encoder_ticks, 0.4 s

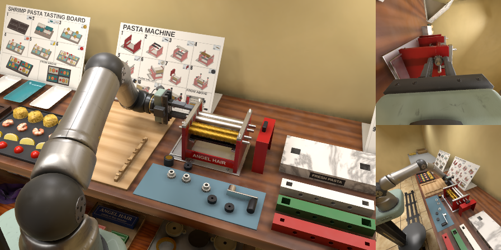R joints -15 74 3 64 100 -102 -130, 657 -37 104, 1 -100 -1, 0 -1 100, 27. Torso joints 590. Base. Camera -286 -372 777, 76 28 -59, 35 -94 2
1878,2889,2087,2780,3184,882,564,27,590,0,0,2048

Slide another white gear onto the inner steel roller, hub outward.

1866,2805,2128,2915,3175,960,662,27,590,0,0,2048
